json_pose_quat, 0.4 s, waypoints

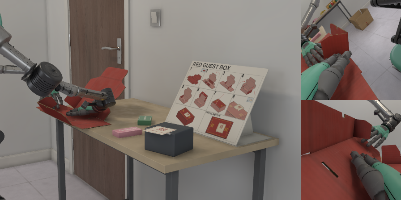R 500 -74 707, -6 31 -95, -20 93 31, 30, tips 55 104 74, 27 144 97, 6 154 101, -18 145 97, -40 123 85. L 453 199 738, -2 -15 -99, 19 97 -15, 29, tips 56 -104 74, 27 -143 98, 5 -153 103, -18 -143 100, -39 -122 85. Base. Camera -251 -1623 1146, 58 80 -18, 81 -59 1
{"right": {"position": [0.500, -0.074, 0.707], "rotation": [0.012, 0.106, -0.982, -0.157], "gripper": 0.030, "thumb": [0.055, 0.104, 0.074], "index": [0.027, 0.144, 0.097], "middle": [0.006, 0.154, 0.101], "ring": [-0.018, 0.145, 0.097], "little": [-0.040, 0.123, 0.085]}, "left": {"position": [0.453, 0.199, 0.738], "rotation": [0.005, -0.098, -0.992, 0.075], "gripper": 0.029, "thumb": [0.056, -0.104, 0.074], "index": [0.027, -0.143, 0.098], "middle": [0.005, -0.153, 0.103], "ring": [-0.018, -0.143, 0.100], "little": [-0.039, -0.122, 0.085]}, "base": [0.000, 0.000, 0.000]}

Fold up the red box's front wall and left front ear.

{"right": {"position": [0.495, -0.077, 0.694], "rotation": [0.014, 0.120, -0.985, -0.121], "gripper": 0.015, "index": [0.024, 0.140, 0.100], "middle": [0.020, 0.130, 0.119], "ring": [-0.019, 0.144, 0.098], "little": [-0.040, 0.122, 0.085]}, "left": {"position": [0.459, 0.168, 0.738], "rotation": [0.009, -0.142, -0.987, 0.074], "gripper": 0.030, "thumb": [0.056, -0.104, 0.075], "index": [0.026, -0.143, 0.097], "middle": [0.004, -0.154, 0.101], "ring": [-0.017, -0.143, 0.099], "little": [-0.039, -0.122, 0.086]}, "base": [0.000, 0.000, -0.001]}
